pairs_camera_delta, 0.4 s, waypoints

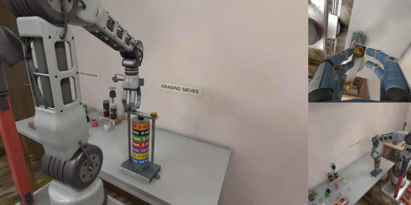R -99 20 797, -3 95 32, 20 -31 93, 30, tips 19 -23 147, 18 23 146, -18 23 147, -18 -23 147. Base. Camera 599, 3 -95 -32

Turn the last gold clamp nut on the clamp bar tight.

position x=-4 y=-4 z=+15 rotation rx=+1.5 ry=-51.7 rz=-17.5 grip=+1 thumb thumb_x=+0 thumb_y=+0 thumb_z=+0 index index_x=+0 index_y=+1 index_z=+1 middle middle_x=+0 middle_y=+0 middle_z=+0 ring ring_x=+0 ring_y=+0 ring_z=+0 | base forward=+0 left=+0 turn_left=+0.0
